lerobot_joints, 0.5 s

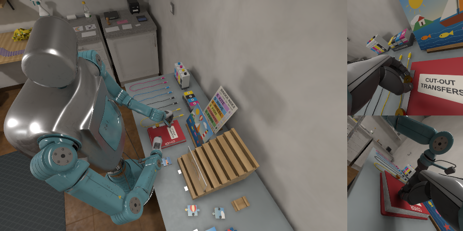R joints 41 27 -96 84 12 8 28, 321 55 36, 12 50 -86, 19 84 51, 0, tips 15 48 122, 24 52 126, 7 52 126. L joints 10 11 -36 98 -23 -99 90, 391 200 47, 0 0 -100, -53 -85 0, 21, tips 15 -31 124, 23 -67 125, 6 -67 125. Torso joints 476. Base. Camera 362 -462 1020, 6 59 -80, 100 -8 1
{"right_j1.pos": 40.6, "right_j2.pos": 26.6, "right_j3.pos": -95.8, "right_j4.pos": 83.7, "right_j5.pos": 12.3, "right_j6.pos": 7.8, "right_j7.pos": 28.1, "right_grip.pos": 0, "right_thumb_x.pos": 15.4, "right_thumb_y.pos": 48.0, "right_thumb_z.pos": 121.7, "right_index_x.pos": 24.3, "right_index_y.pos": 52.0, "right_index_z.pos": 126.2, "right_middle_x.pos": 6.7, "right_middle_y.pos": 51.8, "right_middle_z.pos": 125.7, "left_j1.pos": 10.0, "left_j2.pos": 11.5, "left_j3.pos": -36.3, "left_j4.pos": 97.6, "left_j5.pos": -23.1, "left_j6.pos": -98.9, "left_j7.pos": 89.9, "left_grip.pos": 22, "left_thumb_x.pos": 15.4, "left_thumb_y.pos": -30.6, "left_thumb_z.pos": 123.7, "left_index_x.pos": 23.4, "left_index_y.pos": -66.7, "left_index_z.pos": 125.4, "left_middle_x.pos": 6.4, "left_middle_y.pos": -66.6, "left_middle_z.pos": 125.1, "t1.pos": 475.5, "forward.pos": 0.0, "left.pos": 0.0, "turn_left.pos": 0.0}

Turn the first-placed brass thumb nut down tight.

{"right_j1.pos": 40.6, "right_j2.pos": 26.1, "right_j3.pos": -96.3, "right_j4.pos": 82.6, "right_j5.pos": 12.3, "right_j6.pos": 7.7, "right_j7.pos": 28.2, "right_grip.pos": 0, "right_thumb_x.pos": 16.2, "right_thumb_y.pos": 46.7, "right_thumb_z.pos": 121.7, "right_index_x.pos": 23.4, "right_index_y.pos": 47.6, "right_index_z.pos": 124.3, "right_middle_x.pos": 6.0, "right_middle_y.pos": 47.4, "right_middle_z.pos": 123.7, "left_j1.pos": 8.5, "left_j2.pos": 23.9, "left_j3.pos": -41.1, "left_j4.pos": 105.8, "left_j5.pos": -13.2, "left_j6.pos": -84.1, "left_j7.pos": 74.8, "left_grip.pos": 4, "left_thumb_x.pos": 16.1, "left_thumb_y.pos": -44.1, "left_thumb_z.pos": 119.3, "left_index_x.pos": 22.5, "left_index_y.pos": -59.0, "left_index_z.pos": 123.4, "left_middle_x.pos": 5.7, "left_middle_y.pos": -59.0, "left_middle_z.pos": 122.3, "t1.pos": 474.2, "forward.pos": 0.2, "left.pos": 0.0, "turn_left.pos": 0.0}
